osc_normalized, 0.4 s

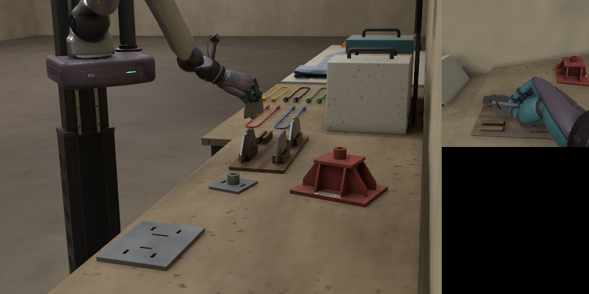R 289 426 184, -41 63 -67, 84 54 0, 1, tips 15 36 124, 24 52 126, 6 52 125, -10 43 56, -22 42 50. Base. Camera 1930 -482 521, -87 42 -26, 44 90 -2

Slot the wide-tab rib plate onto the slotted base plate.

[0.395, -0.426, 0.027, 0.008, -0.004, -0.302, 1.00, 0.000, 0.000, 0.000, 0.000, 0.000, 0.000, 0.000, 0.000, 0.000, 0.000, 0.000, 0.000, 0.000, 0.000, 0.000, 0.000, 0.000, 0.000]
